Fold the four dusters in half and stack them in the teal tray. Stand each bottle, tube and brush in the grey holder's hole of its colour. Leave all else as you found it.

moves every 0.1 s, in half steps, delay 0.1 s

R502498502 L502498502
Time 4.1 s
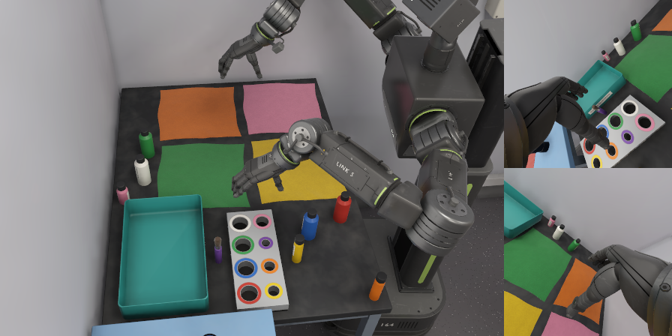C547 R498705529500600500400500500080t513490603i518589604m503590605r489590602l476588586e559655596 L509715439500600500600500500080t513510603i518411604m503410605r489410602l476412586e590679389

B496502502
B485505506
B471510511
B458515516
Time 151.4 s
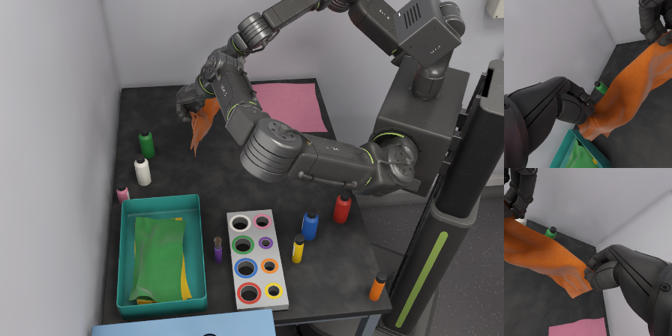C547 R483714535501600500408500540000t516551596i518558605m504557604r490553602l476554592e567663571 L468714499501600500592500460000t516458600i519448606m504455604r489459602l476456592e514665418

R505494490500502500500 L498494492
R504496494500502500500 L500496494500502500500
hold
hold
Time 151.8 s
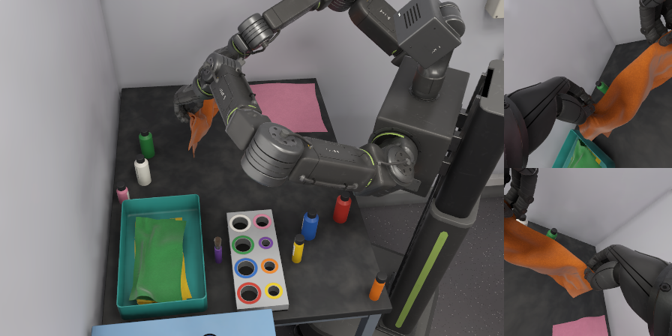C547 R484713533501600500409501542000t516551596i518558605m504557604r490553602l476554592e566662569 L467713497501600500591499458000t516458600i519448606m504455604r489459602l476456592e515665416

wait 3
L504498502
R504498502
hold
L504498502
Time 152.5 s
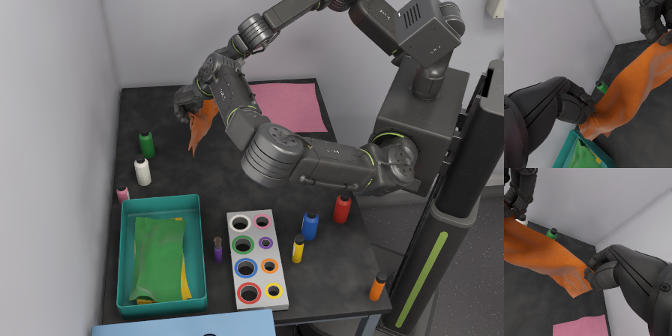C547 R484713533501600500409501542000t516551596i518558605m504557604r490553602l476554592e566662568 L467713497501600500591499458000t516458600i519448606m504455604r489459602l476456592e515665416

hold
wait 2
B501500506
B503501517
B506503531
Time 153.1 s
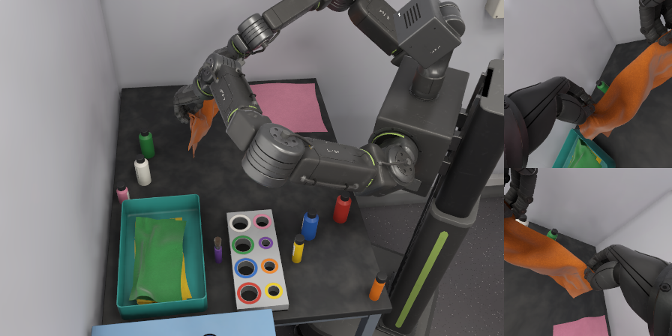C547 R483713531501600500409500541000t516551596i518558605m504557604r490553602l476554592e566662568 L467713496501600500591499459000t516458600i519448606m504455604r489459602l476456592e515665416

B509505545
B512506557
R500500498 B513506566
B514507572
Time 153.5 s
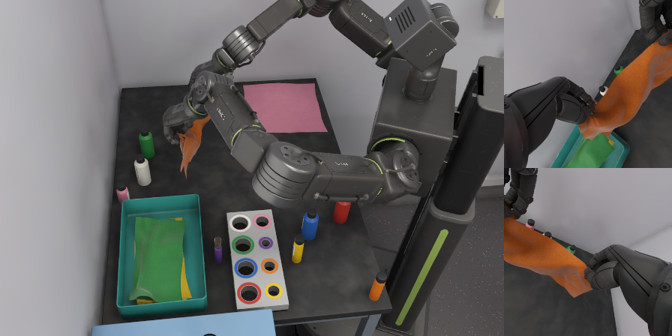C547 R472713512501600500404501528000t516551596i518558605m504557604r490553602l476554592e551662561 L461713474501600500596499472000t516458600i519448606m504455604r489459602l476456592e520665403

B515508576
B515508576
B514507573
B513507567
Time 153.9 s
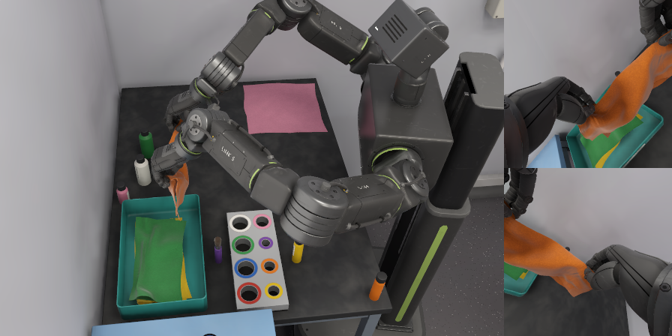C547 R462713479501600501400501506000t516551596i518558605m504557604r490553602l476554592e528662544 L459713440501600500600499494000t516458600i519448606m504455604r489459602l476456592e532665383

B512506559
B510505548
B507503535
L502498504498500500500 B504502521
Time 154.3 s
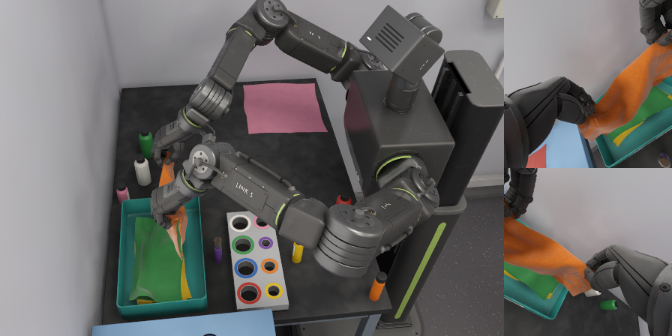C547 R459713453501600501401501490000t516551596i518558605m504557604r490553602l476554592e513662527 L463713414501600501600499510000t516458600i519448606m504455604r489459602l476456592e544665369

hold
hold
hold
hold
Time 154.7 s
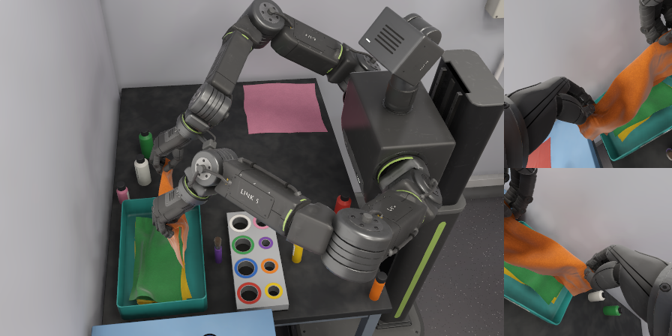C547 R459713450500600501401500488000t516551596i518558605m504557604r490553602l476554592e510662524 L464713411501600500599499512000t516458600i519448606m504455604r489459602l476456592e547665367

hold
hold
hold
hold
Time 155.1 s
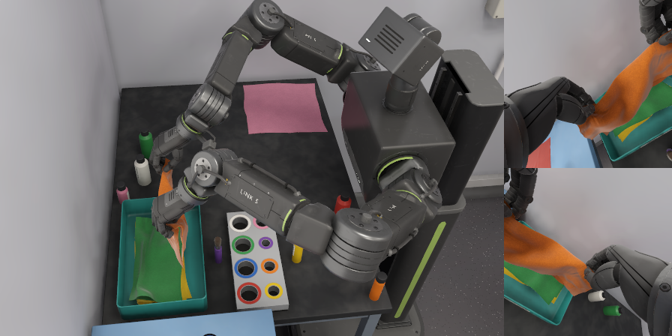C547 R459713449501600501401501488000t516551596i518558605m504557604r490553602l476554592e510662523 L464713411501600500599499512000t516458600i519448606m504455604r489459602l476456592e547665367

hold
hold
hold
hold
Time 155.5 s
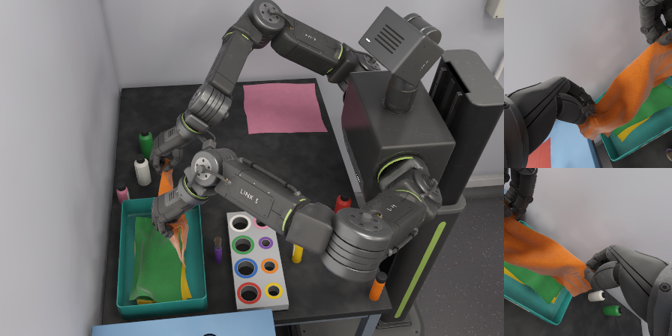C547 R459713450500600501401501488000t516551596i518558605m504557604r490553602l476554592e510662524 L464713411501600500599499512000t516458600i519448606m504455604r489459602l476456592e547665367

hold
hold
hold
hold
R502502502 L502502502
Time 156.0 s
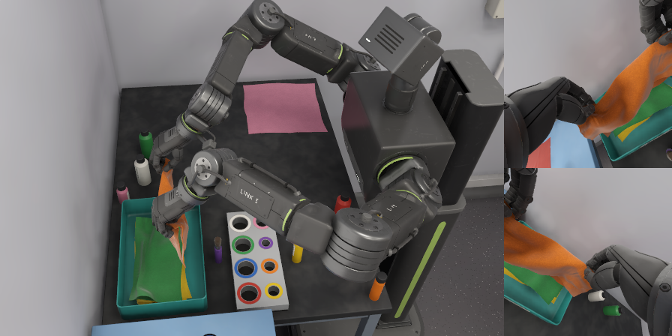C547 R459713450500600501401501488000t516551596i518558605m504557604r490553602l476554592e510662524 L464713411501600500599499512000t516458600i519448606m504455604r489459602l476456592e547665367

R502508500 L502506500
R502516500 L502516500
R504524498 L504524498
R504532498 L504534498
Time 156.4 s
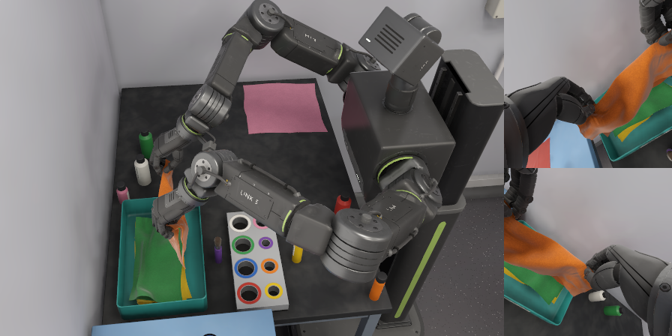C547 R459714449500600501401501488000t516551596i518558605m504557604r490553602l476554592e510662523 L464714411501600500599499512000t516458600i519448606m504455604r489459602l476456592e547666367

R504540498 L506540498500500502500
R506544498 L506542498
R506544498498502502500 L508544498
R508542500 L508544498
